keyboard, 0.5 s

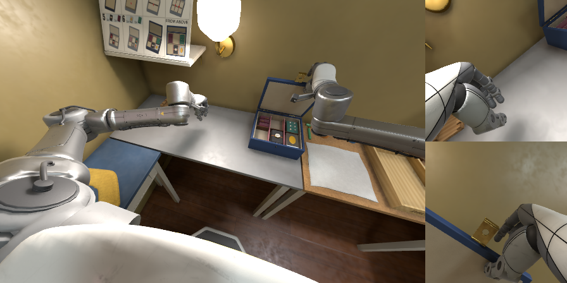R 384 296 549, 23 66 71, 21 -75 63, 26, tips 14 21 134, 16 80 135, 7 47 80, -11 44 72. L -52 471 541, 4 99 9, -39 10 -92, 17, tips 16 -34 134, 26 -67 136, 7 -67 135, -11 -43 71. Base. Camera 603, 0 78 63, 100 0 0

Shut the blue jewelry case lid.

R> a12 f11 s25 x1
